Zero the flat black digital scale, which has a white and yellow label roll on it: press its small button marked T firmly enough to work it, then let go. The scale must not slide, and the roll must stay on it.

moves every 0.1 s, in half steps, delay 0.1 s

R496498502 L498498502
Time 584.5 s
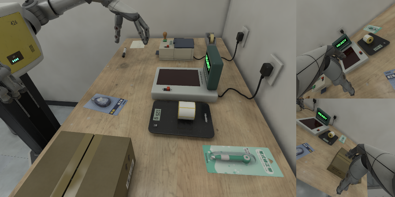C540 R417540317500600500599500484103t509490633i525612635m507613635r489613631e317514284 L479554412500600500401500517104t509510633i525388635m506387635r489387631e438515502

Lt501495501i500497499m500499500
Lt504473505i501484493m500490499r500496499
L498498504t511435500i503469481m499475495r498487496
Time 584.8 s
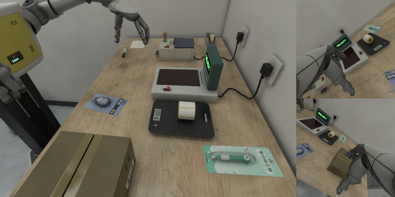C540 R417540317500600500599500484103t509490633i525612635m507613635r489613631e317514284 L479554412500600500401500517104t509509633i525387635m506387635r489387631e438515502

Lt517408479i503465474m499463487r495468484
Lt517417465i503475479m498462478r494469482
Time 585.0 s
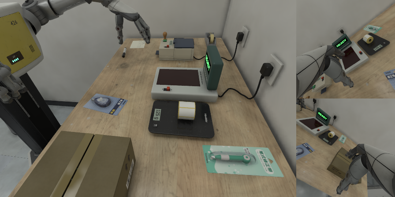C540 R417540316500600500599500483103t509490633i525612635m507613635r489613631e317514284 L479554412500600500401500517091t513481638i526371627m506375634r488381630e438515502

Lt511451470i501488488m499479486r495474480
Li501495494m499490491r497490491
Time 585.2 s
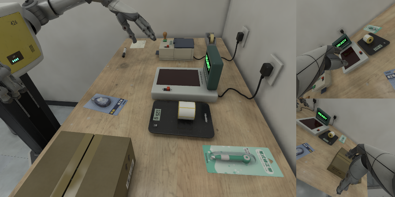C540 R417540317500600500599500483103t509490633i525612635m507613635r489613631e317514284 L479554412500600500401500517051t525417620i528352612m505347622r484357617e438515502

Lt502493493i498502502m500498498r499497497
Lt499504499i492527521m499521513r500513511
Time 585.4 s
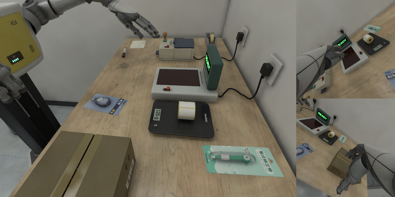C540 R417540316500600500599500483103t509490633i525612635m507613635r489613631e317514284 L479554412500600500401500517040t529399606i529348608m505339615r482346608e438515502

Lt497521497i490562531m499579518r503558522
Lt494542490i493587521m501607481r506598495
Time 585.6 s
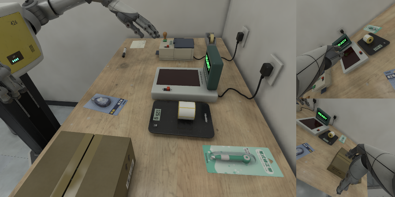C540 R417540316500600500599500483103t509490633i525612635m507613635r489613631e317514284 L479554412500600500401500517032t530398603i525355615m504344618r481350611e438515502

Lt494549485i498573504m503582450r507589452
Lt497531483i501540497m502533452r505546447
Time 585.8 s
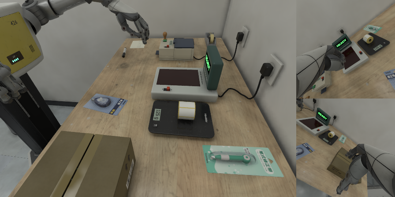C540 R417540316500600500599500483103t509490633i525612635m507613635r489613631e317514284 L479554412500600500401500517000t526420604i517405638m504420629r484411628e438515502

Lt499510489i501513498m501505479
Lt500504498i500502500r500501493
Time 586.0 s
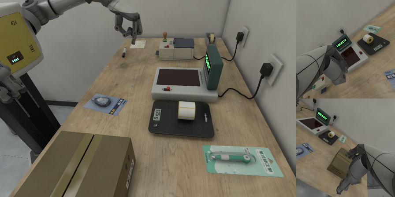C540 R417540316500600500599500483103t509490633i525612635m507613635r489613631e317514284 L479554412500600500401500517000t523448590i518444636m506453586r489456582e438515502

Lt500502499i501504499m500500499r500500495
L503502488498502498500i501505499m500500499
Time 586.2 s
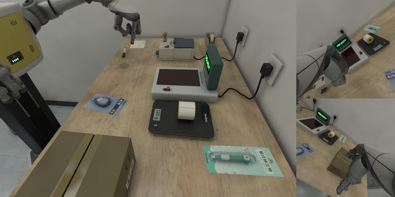C540 R417540316500600500599500483103t509490633i525612635m507613635r489613631e317514284 L479554412500600500401500517000t523450588i518444636m506453581r489457575e438515502

L509508465496506494500t500501499
L515516435495512490500
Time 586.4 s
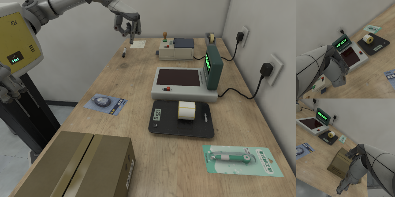C540 R417540317500600500599500483103t509490633i525612635m507613635r489613631e317514284 L480555411500600500401500517000t523452587i519448635m506453581r489457572e438515501

L521524413495516486500
L526528400493516481500
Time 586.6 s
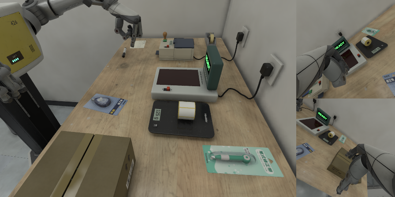C540 R417540317500600500599500483103t509490633i525612635m507613635r489613631e317514284 L481556407502600499402502519000t523452587i519449634m506453580r489457572e439517497

L526530398491518481500
L526534400489518481500
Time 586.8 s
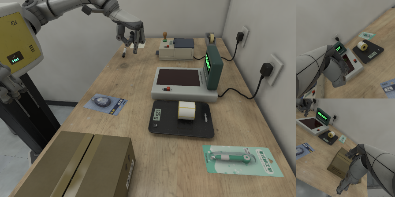C540 R417540316500600500599500483103t509490633i525612635m507613635r489613631e317514284 L485559394509600497404509526000t523452587i519449634m506453580r489457572e439519489

L525538402489518481500
L525540402489518481500
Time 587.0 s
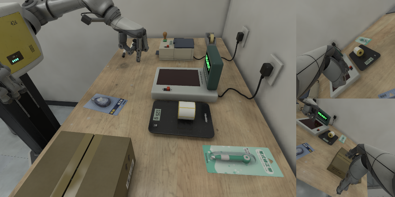C540 R417540316500600500599500483103t509490633i525612635m507613635r489613631e317514284 L488563383514599493407516532000t523452587i519448634m506453580r489457572e439522481

L525544402492518479500
L523550403492518479500
